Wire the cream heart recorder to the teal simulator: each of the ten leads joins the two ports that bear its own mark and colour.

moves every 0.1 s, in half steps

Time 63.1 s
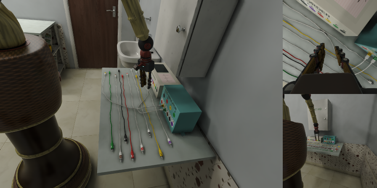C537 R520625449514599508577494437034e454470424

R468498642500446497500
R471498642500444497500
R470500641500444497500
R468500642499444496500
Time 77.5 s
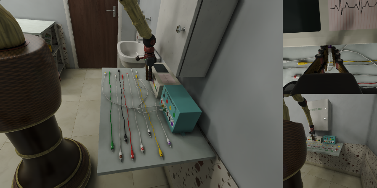C537 R529631478514599503519501402011e455486441

hold
R522484508
R523484507504500492500
hold
hold
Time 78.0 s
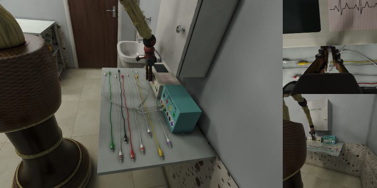C537 R529631478515599503519501402011e455486441

R510490502502500496500
R500494497499500498510
R497496497500500500508
hold
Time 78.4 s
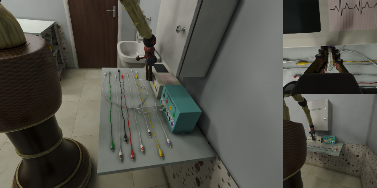C537 R529631478514599503519500402012e455486442

hold
hold
hold
hold
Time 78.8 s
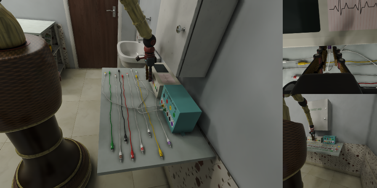C537 R529631478514599503519501402019e455486441

R493500498498498501500
R490506498
hold
hold
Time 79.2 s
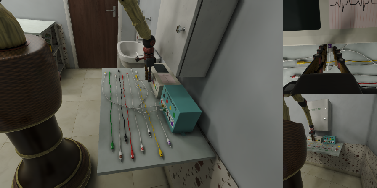C537 R528632478514599503520500402019e455486442

hold
R497496497500500500481
hold
hold
hold
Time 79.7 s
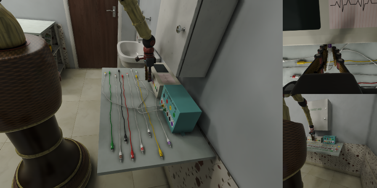C537 R528632478514599503520500402012e455486442

hold
hold
hold
hold
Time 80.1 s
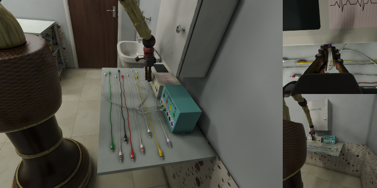C537 R528632478514599502519500402011e455486442

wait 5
R497498500
hold
hold
R500494500
R501492502502500499500
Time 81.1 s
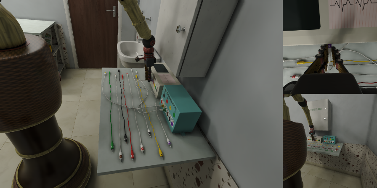C537 R528632478514599502519500402011e455486442

R505490503502500496500
R509488505
R512486506502498496500
R516484507503498495500
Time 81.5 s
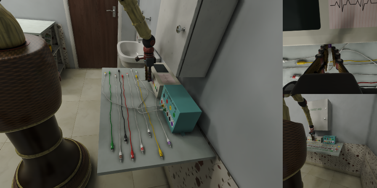C537 R528632478514599502519499402011e455486442

R516484507
R516484507
hold
hold
R519484508
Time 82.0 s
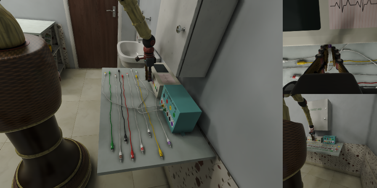C537 R528632478514599502519499402011e455487442

R521482506505498493500
R522482508
R522482508504500492500
R522482508504500492500
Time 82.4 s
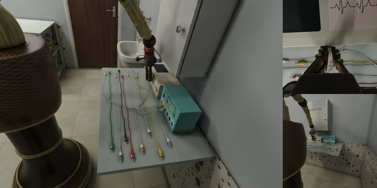C537 R529632478515599503519500402011e455487442

hold
hold
R505490503502500496500
R494498499500500500500
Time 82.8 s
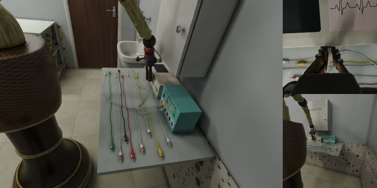C537 R529632478515599503519500402011e455487442

R493498498
hold
R493498498
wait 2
R497496497500500500500
hold
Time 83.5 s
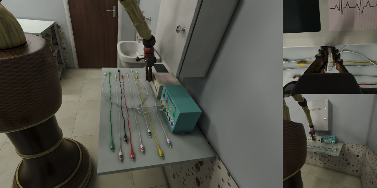C537 R529632478515599503519500402011e455486442

hold
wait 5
R497496497500500500510
R497496497500500500508
hold
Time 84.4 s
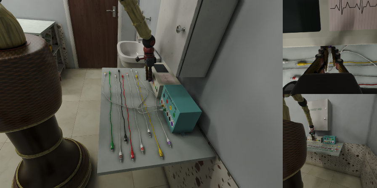C537 R529632478516599503519500402011e455486442

hold
R499496498
hold
hold
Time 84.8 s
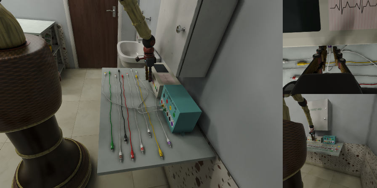C537 R529632478516599503519500402021e455486442

hold
hold
hold
R487474497500498503500
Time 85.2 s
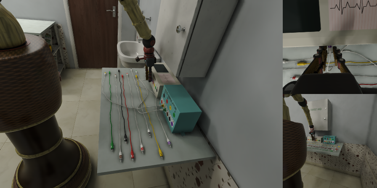C537 R529632478515599503519500402019e455486442

R474454500500492503515
R456446515500464500500
R437462533500436500500
R434482549498416501500
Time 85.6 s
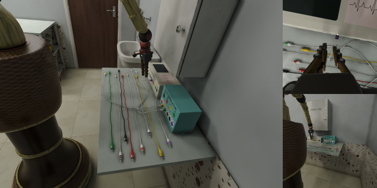C537 R521624481514599506541500409019e450476442

R443494554498408501500
R453508556498406501500
R461510557500406500500
R467512558500408500500
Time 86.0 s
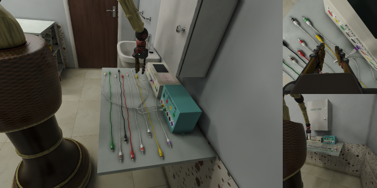C537 R511625493507599511587499451034e447477447

R471512557503410500500
R474512550501420502500
R479510540501434502500
R486506527502452499500
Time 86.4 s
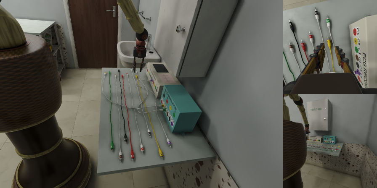C537 R506628504499599513600500509034e447483452

R488502517502468499500
R494498508502484499500
hold
hold
hold
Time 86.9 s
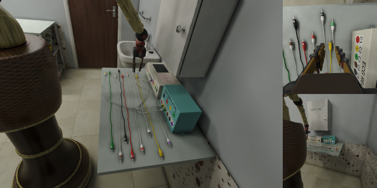C537 R505629506498599514598499520034e447485453

hold
R499514493500500500485
R501530489
R500544484
